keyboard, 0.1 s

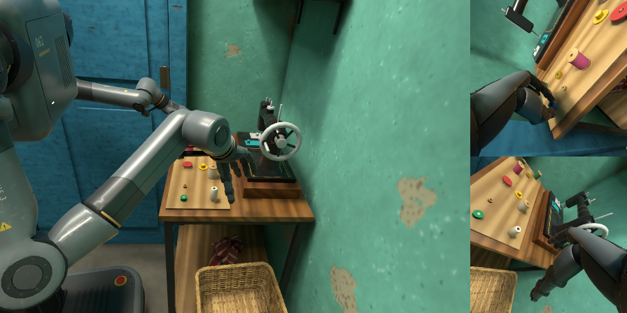R 46 414 567, 34 94 -8, 26 -1 97, 96, tips 17 -13 122, 29 106 123, 6 107 125, -18 107 121. L -176 499 1045, 12 94 32, -99 12 1, 3, tips 16 -33 123, 25 -61 125, 6 -44 65, -13 -42 58. Base. Camera 548, 5 50 86, 100 -10 0

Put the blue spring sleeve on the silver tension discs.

L> d7 r13 s3 x3
